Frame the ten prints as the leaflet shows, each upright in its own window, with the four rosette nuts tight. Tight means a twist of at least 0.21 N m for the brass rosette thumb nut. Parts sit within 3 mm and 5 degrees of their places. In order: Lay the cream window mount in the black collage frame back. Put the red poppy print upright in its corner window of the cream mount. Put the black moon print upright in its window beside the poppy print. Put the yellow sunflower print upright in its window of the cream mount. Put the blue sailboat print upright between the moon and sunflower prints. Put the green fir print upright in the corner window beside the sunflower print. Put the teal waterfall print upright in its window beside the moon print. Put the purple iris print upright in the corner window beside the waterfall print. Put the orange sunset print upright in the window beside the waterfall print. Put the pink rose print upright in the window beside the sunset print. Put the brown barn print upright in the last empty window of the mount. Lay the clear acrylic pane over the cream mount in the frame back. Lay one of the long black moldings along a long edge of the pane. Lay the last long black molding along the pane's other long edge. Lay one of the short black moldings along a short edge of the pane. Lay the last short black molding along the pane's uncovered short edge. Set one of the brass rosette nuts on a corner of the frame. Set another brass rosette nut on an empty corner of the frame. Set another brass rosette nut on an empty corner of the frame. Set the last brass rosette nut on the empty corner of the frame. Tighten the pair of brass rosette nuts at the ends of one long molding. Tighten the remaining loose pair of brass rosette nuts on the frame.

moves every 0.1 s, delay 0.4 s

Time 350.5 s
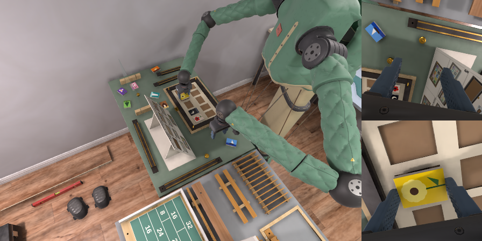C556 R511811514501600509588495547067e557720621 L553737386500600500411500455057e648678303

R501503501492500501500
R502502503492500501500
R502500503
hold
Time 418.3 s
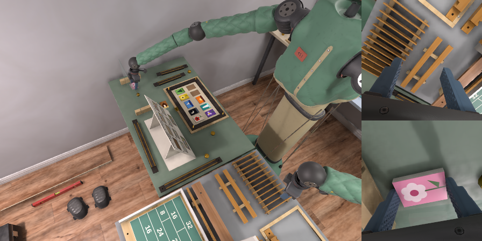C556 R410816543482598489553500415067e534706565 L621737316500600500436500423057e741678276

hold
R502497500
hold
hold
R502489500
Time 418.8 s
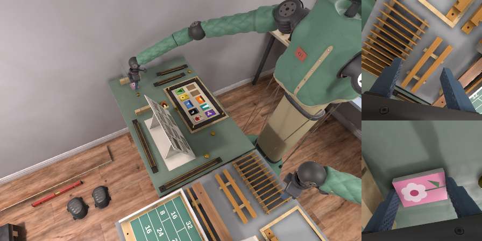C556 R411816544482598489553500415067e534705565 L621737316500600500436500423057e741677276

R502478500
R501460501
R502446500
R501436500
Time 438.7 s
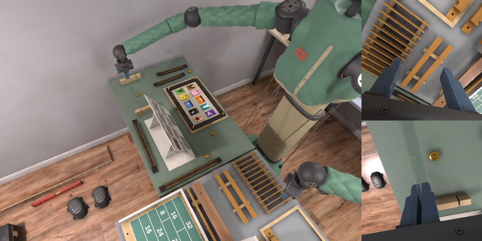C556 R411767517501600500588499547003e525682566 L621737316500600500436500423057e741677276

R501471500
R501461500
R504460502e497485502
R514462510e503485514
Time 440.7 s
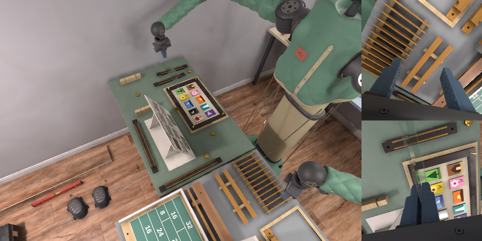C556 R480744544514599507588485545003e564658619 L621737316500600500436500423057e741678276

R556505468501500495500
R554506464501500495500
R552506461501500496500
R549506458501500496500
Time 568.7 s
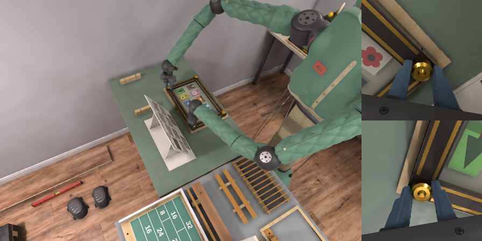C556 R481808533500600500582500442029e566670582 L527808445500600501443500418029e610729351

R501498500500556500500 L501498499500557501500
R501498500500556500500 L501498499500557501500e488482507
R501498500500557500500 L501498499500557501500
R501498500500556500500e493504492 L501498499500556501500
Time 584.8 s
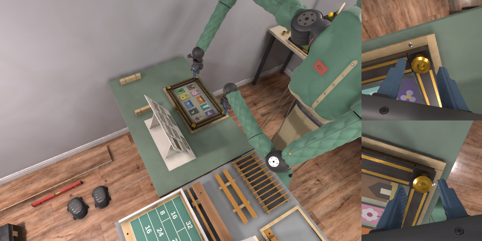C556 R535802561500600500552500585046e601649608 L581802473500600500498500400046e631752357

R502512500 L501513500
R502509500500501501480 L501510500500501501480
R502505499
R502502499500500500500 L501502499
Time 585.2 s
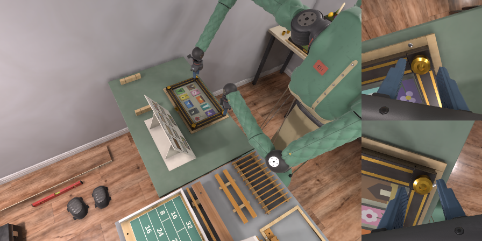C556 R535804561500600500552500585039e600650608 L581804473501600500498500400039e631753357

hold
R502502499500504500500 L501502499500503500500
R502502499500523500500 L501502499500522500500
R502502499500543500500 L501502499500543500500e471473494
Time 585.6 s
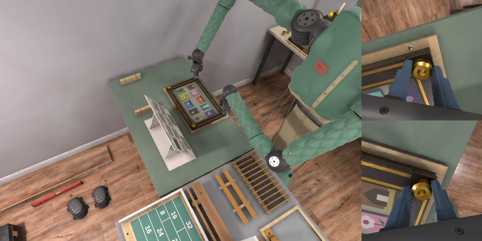C556 R535807561500600500553500585029e598651607 L581807474500600500497500400029e632753357

R502502498500554500500 L501502499500555500500
R502502498500556500500 L501502499499557500500
R501502498500556500500 L501502499499556501500
R501502498499556500500 L501502499500556501500e470465500
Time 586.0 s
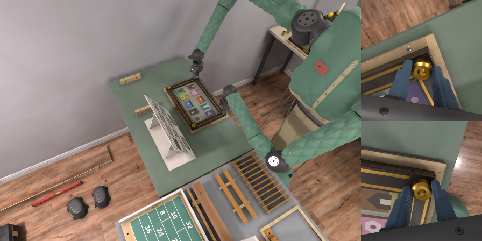C556 R535807561500600500570500572029e598651607 L581807474500600500476500403029e630752357

R501502498499556500500 L502502499500556500500
R501502498499557500500 L502502500500557500500
R501502498500557500500 L502502500499556501500
R500502498500557500500e495507497 L502502500500557501500
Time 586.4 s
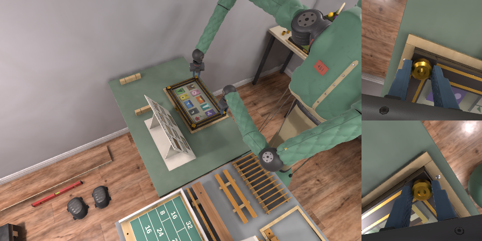C556 R535807561500600501599500489029e598651607 L581807473500600500409500459029e614734352

R500502498500555501500 L502502499500556500500e477467511
R500502498500557501500 L502501499500557500500
R500502499500557501500 L502501499500556500500
R500502499500557501500e496507498 L502501499500557501500e491486509
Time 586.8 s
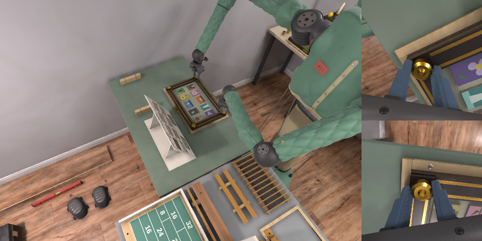C556 R535807561501600501560500420029e598651607 L581807473500600500408500538029e604720353

R500502499500556501500 L502501499500556501500e484472515
R500502499500558501500 L503501499500557500500
R500502500500559501500 L502501499499557500500
R500502500500557501500 L502501499500557501500
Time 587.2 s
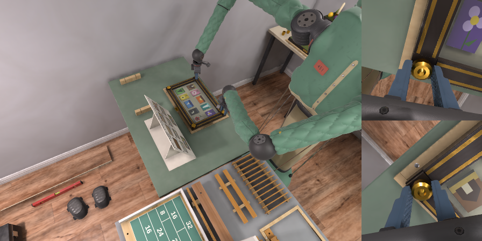C556 R535807561501600500484500401029e598652607 L581807474500600500465500594029e597709356

R500502500500556501500 L502501499500556500500
R500502500500555500500 L502501498500555500500e490476518
R500502500500557500500 L502501498500557500500
R501502500501549501510 L502501498499549500510
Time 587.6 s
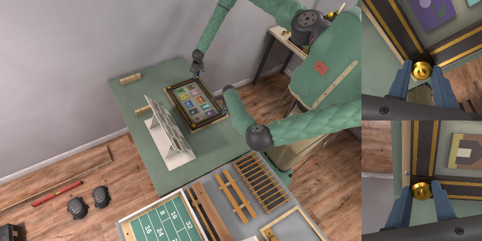C556 R535807561501600500416500446029e598652607 L581807474500600500545500589029e590695361

R501502500501512501500 L502501498499512500500
R501502500500471500500 L502501498500471500500
R501500499500449500500 L502501498500449500500
R502497499500444501500 L502499499500444501500
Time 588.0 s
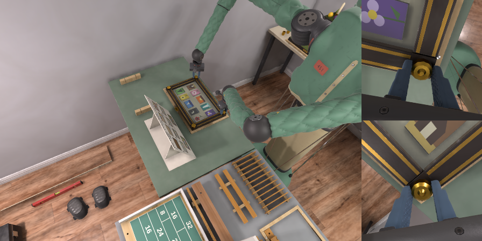C556 R535807561501600500401501512029e598652607 L581807474500600500592500540029e587687365

R503496499500444501500e497505498 L503498499500443501500e510526493
R503497500500445500500e496506498 L503498499500445500500
R501498500500445500500 L502498500500445500500
R502500500500444500500 L501500500500444500500
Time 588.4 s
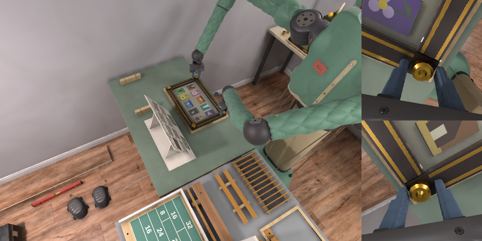C556 R535808561500600500404500471039e597652607 L581808474501600500568499573039e588690363

R501499499500444500500 L501500500500444500500
R501499499500445500500 L501500499500445500500e514528498
R501498499500445500500 L501499500500445500500
R501498500500445500500 L501499500499445500500
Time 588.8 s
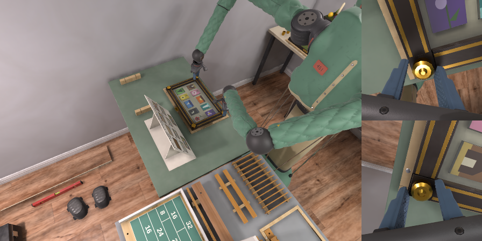C556 R535808561500600500455500410039e598652607 L581807473500600500493500600039e593701358

R502499500500444500500 L502499500499444500500
R502499500500445500500 L502499500500445501500
R501498499500445501500 L501499499500445501500e520531501
R502498499500444501500 L501499500500444500500
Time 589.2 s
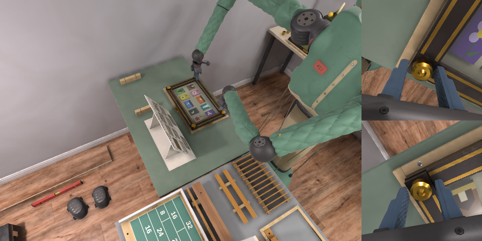C556 R535808561500600500535500406039e598652607 L581808473500600500423500563039e599713354

R502498500500444500500 L501499500500444500500
R501499500500443500500 L502500499500444500500
R501499499500445500500e496507498 L501499500500445501500e525531509
R502499499500444501500 L501499500500444501500
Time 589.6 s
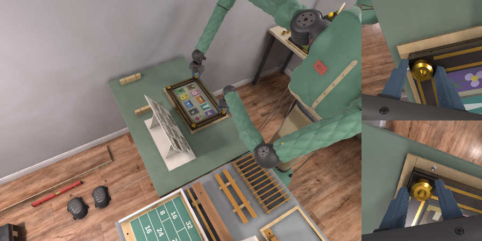C556 R535808561500600500592500460039e597651607 L581807473500600500401500488039e608727352

R501498499500442501500 L501499500500444500500
R502498500501446500500 L502499499500448500500e528529516
R501498499500466500500 L502499499499467500500
R501499500500488500500 L501499500500488501500
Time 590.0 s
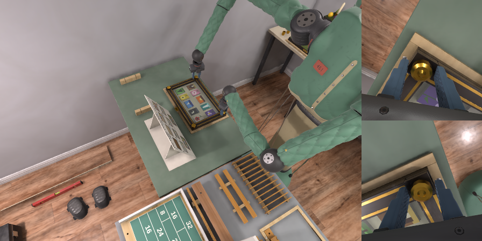C556 R535808561500600500593500537039e597652607 L581808473500600500441500419039e619741353

R501499500 L500499500500498501500
hold
R502498499500504500480 L501498500500504500480
R502498499500522500500 L502498500500523500500
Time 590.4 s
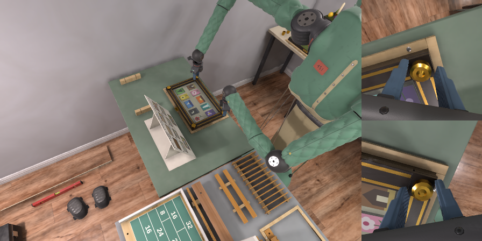C556 R535808561500600500553500585039e597652607 L581808473501600500497500400039e631752357

R502498500500543500500 L502498500500543500500
R502498500500554500500 L501499499500554500500e465466495
R501498499500556500500 L501499499500557500500
R501498499500556500500 L501499499500557500500
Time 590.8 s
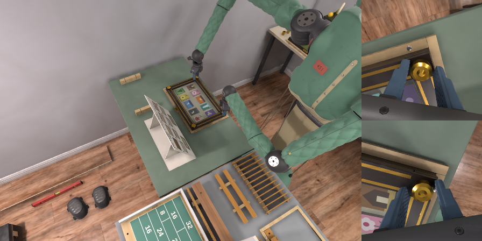C556 R535808561500600500557500582039e597652607 L581808474500600500492500400029e631752357

R501498499500556501500 L502499499500556500500e470465501
R501498499500556500500 L502499499500556500500
R501498499500556500500 L502499499500556500500
R501498499500555500500 L502499499500555500500
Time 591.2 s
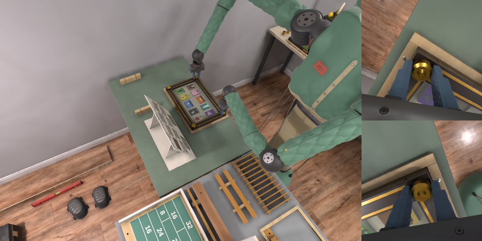C556 R535808561500600500598500519029e597652607 L581808473500600500425500434028e619740353

R501498499500555500500 L502499499500555500500e477467509
R501498499501555500500e496507498 L502499499500556500500
R501498499500555500500 L502499499500556500500
R500498499500557501500 L502499499500556501500e482469514
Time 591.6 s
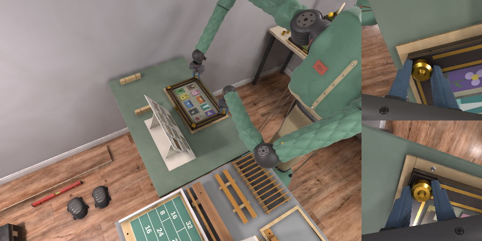C556 R535808561500600500581500441029e597651607 L581808473500600500401500510028e608726352

R500498499501556501500e494505497 L502499499500555501500e490480511
R500498499500555500500 L502499499500555501500e485471515
R501498499500558500500 L503499499500556500500
R501498500500557500500 L503499499500557500500
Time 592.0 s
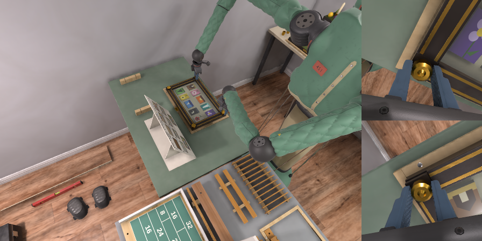C556 R535808561501600500513500401029e598652607 L581808474501600501439500580028e599713354

R501498500501555500500 L503498499500556500500
R501498499501555500500 L503498499500555500500
R501498499501556500500 L502499498500555500500
R501498499500555500500 L502499498500555500500e491477519
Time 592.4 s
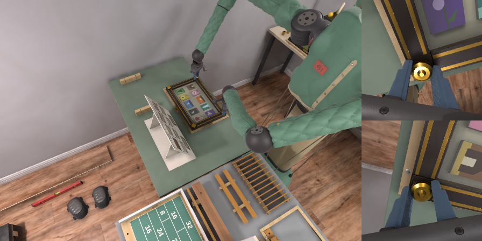C556 R535808561500600500436500423029e598652607 L581808474500600500516500599028e592700359

R501498499500547500510 L502499498500548500511
R501498500500511500500 L502499498500511500500
R501498499500470500500 L502498498500469500500
R502498499500448500500 L502498498500447500500
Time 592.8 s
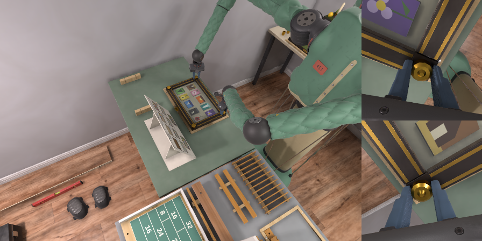C556 R535808561500600500400500503029e598652607 L581808474500600500588500548028e587687365

R502498499500443500500 L502498500500443500500
R502499500500444500500 L502499500500444500500
R502499500500445500500e496507498 L501499500499445500500e510525496
R502499500500445500500 L501499501499445500500
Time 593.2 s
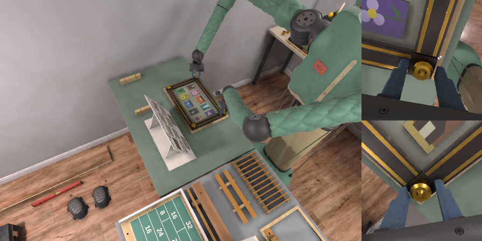C556 R535808561500600500402500482039e598652607 L581808473500600500576499565039e588690363

R500498500500439501500 L501499501500444501500
R502499500500441500500 L502499500500445501500
R502498499500442500500 L501499499500443500500
R502498499500445500500 L501499499500445500500e515529497
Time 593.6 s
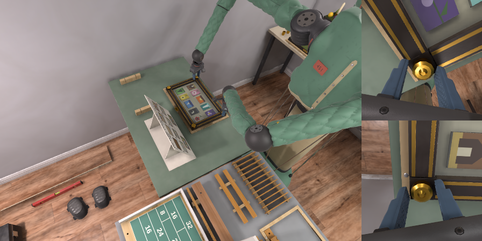C556 R535808561500600500444500417039e598652607 L581808473501600500503500600039e592700359

R501498499500444500500 L502499499500445500500
R501498500500444500500 L502499500500445500500
R502499500500444500500 L501499500500444500500
R502499500500446501500 L501499499499445501500e520531503
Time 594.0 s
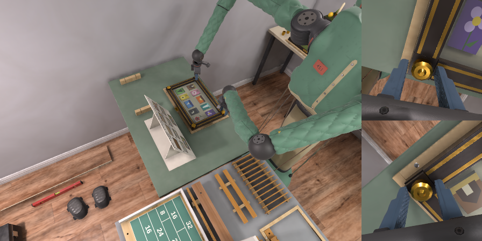C556 R535808561500600500515500401039e598652607 L581808474500600500437500578039e597710355

R502498499500445501500 L501499500499445501500
R501498499500444500500 L501499500500445500500e522531505
R501498499500443500500 L502499499500443500500
R501498499500445500500 L501499499500445501500
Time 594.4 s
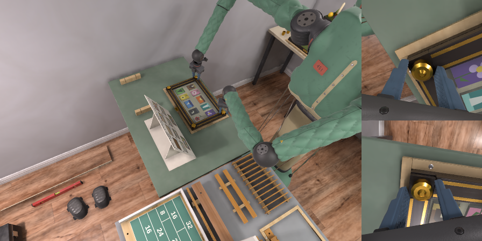C556 R535808561500600500582500443039e598652607 L581808473500600500400500508039e606723352

R502498500500445500500 L501499500500445501500
R502499500500445500500 L502499500500445500500e528531513
R501499500500452501480 L502499500500452500480
R501498499500490501500 L501499500500491501500
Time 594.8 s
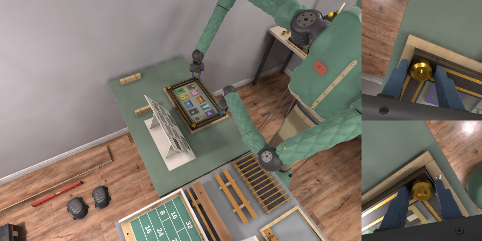C556 R535808561500600500598500521039e597652607 L581808473500600500426500432039e616737352

R501498499500530500500 L501499500500530501500
R501498499500552500500e497507499 L501499499500552500500e466466496
R501498499500556500500 L501499499500557500500
R501498499500559500500 L501499500500557501500
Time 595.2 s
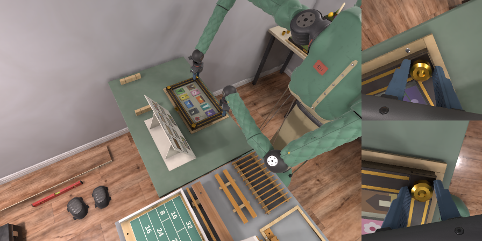C556 R535808561500600500561500579029e597651606 L581808474500600500487500401029e628750356

R501498499500559500500 L501499500500557501500
R501498499500556500500 L501499500500557500500e471464505
R501498499500556500500 L501499500500556500500
R501498499500557500500 L502499500500556501500
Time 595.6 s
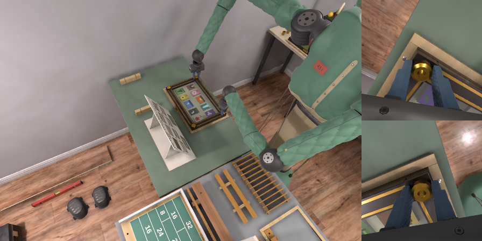C556 R535808561500600500600500509029e598652607 L581808473500600500419500442029e616736352

R501498499500556500500 L502499500500555501500
R501498499500557500500 L502499500500557500500e477467512
R501498499500556500500 L503499500500556500500
R501498499500556500500 L503499500500556501500
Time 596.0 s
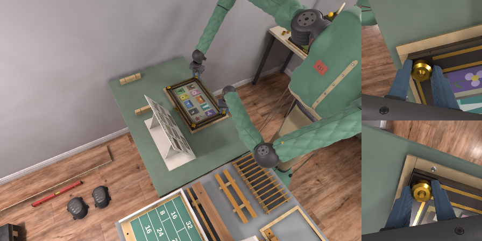C556 R535808561500600500581500442029e597652607 L581808473500600500400500509029e607725352

R501498499500556500500 L503499500500556500500
R501498499500556500500 L503499499500556500500e485472515
R501498499500557501500 L503499499500556500500
R501498499500556501500 L503499499500555500500
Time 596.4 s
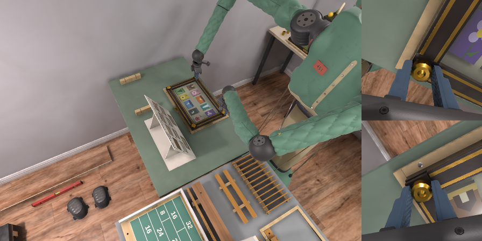C556 R535808561500600500513500401029e598652607 L581808473500600500439500579029e598712355

R501498499500555500500e497507498 L503499499500556500500e494488510
R501498499500555500500 L503499498500556500500e490477517
R501498499500558500500 L503499498500555500500
R501498500500558500500 L503499498499555500500
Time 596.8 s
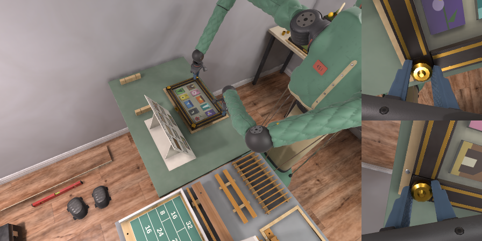C556 R535808561500600500429500430029e597652607 L581808474500600500526500597029e591697360

R501498500500552500500 L503498498499551500500
R501498500501534500500 L503498498499534500500
R501498500501513500500
L502498497500502500500
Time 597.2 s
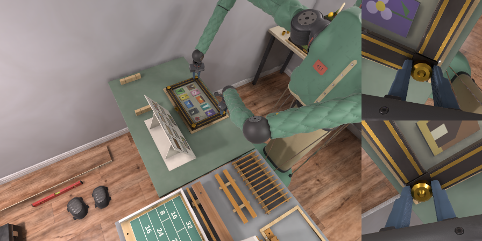C556 R535808561500600500400500493029e598652607 L581808474500600501583500556029e588689364

hold
hold
L502498500500500500500
hold
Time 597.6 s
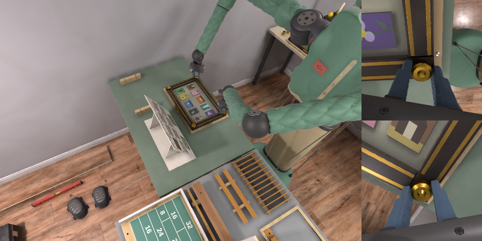C556 R535808561500600500406500533029e598652607 L581808474500600500598500520029e586684367

hold
hold
L501498500500500500500
hold
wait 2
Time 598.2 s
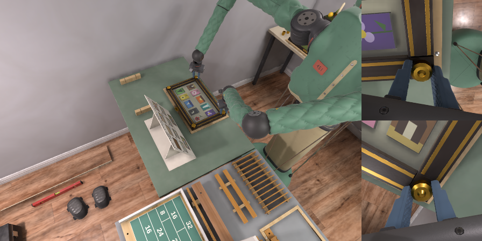C556 R535808561500600500406500533029e598652607 L581808474500600501598500518029e586684367

R501498499500496500510 L502498499500496500510
R501498499500479500500 L502498499499478500500
R501498499500460500500 L502498498499459500500
R501498499500448500500 L502499497500448500500
R502498499500445500500 L502499498500446500500e508523492
R502498499500445500500 L502499500500446500500
R502498500500445500500 L501499500500444500500
